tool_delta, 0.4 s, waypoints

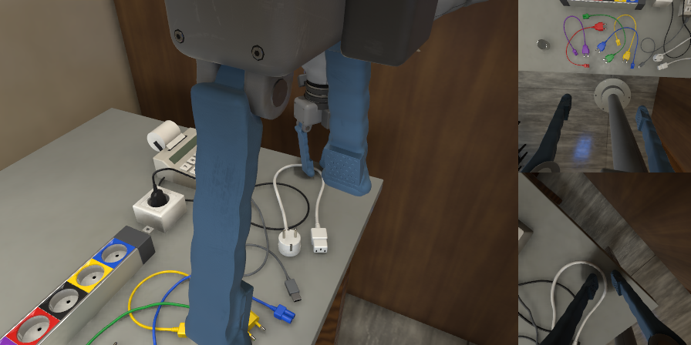R 108 476 654, 0 100 1, 90 0 44, 26. L 15 162 152, 0 100 0, 58 0 82, 124. Camera 1273, -2 60 80, 100 3 0

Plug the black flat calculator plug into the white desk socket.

R498498471
